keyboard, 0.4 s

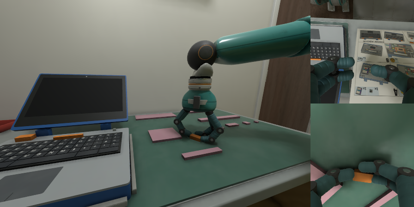R 123 161 291, 0 100 0, 88 0 -47, 15, tips 0 -20 129, 12 3 128, -12 21 130. L -400 -85 84, -1 100 0, -97 -1 -25, 24, tips 0 22 129, 12 -20 131, -12 -20 130. Base. Camera 165, 0 18 98, 100 0 0

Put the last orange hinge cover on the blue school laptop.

R> a3 r28 e1 x15 L> x1
